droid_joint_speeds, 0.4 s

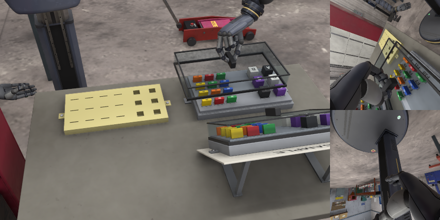R joints 1 53 -86 74 -27 53 -129, 60 -171 684, 5 98 20, -58 19 -80, 96, tips 15 -12 123, 21 106 124, 4 106 125, -13 107 122, -28 104 102. L joints 81 76 -86 58 136 -83 -129, 515 540 1025, 43 -7 -90, 12 99 -2, 12, tips 15 -31 124, 23 -59 125, 7 -58 125, -10 -43 56, -22 -42 51. Torso joints 746. Base. Camera 1305 79 1666, -68 21 -70, 29 96 0

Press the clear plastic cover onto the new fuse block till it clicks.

[0.00, 0.00, 0.00, 0.00, 0.00, 0.00, 0.00, 0.00, 0.000, 0.000, 0.000, 0.000, 0.000, 0.000, 0.000, 0.000, 0.000, 0.000, 0.000, 0.000, 0.000, 0.000, 0.000, -0.05, -0.30, 0.05, -0.79, -0.02, -0.33, -0.36, 1.00, 0.000, 0.000, 0.000, 0.000, 0.000, 0.000, 0.000, 0.000, 0.000, 0.000, 0.000, 0.000, 0.000, 0.000, 0.000, 0.000, 0.000, 0.000, 0.000]
